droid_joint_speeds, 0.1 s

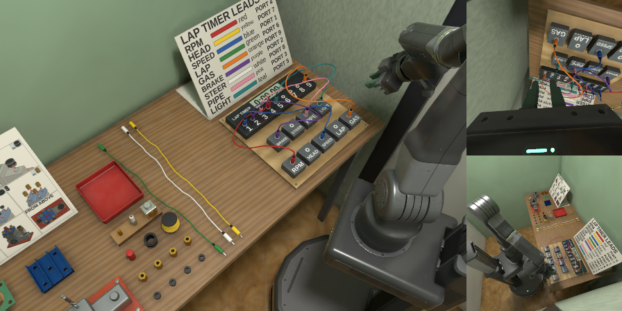R joints 69 13 111 41 32 -96, 232 -361 225, 50 -30 -81, 14 95 -27, 20. Torso joints 497. Base. Camera 235 557 1042, 24 -50 -83, -89 -45 1

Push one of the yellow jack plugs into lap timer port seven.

[-0.54, -0.71, 0.11, -0.64, -0.10, 0.25, 0.82, 0.000, 0.000, 0.000, 0.00]
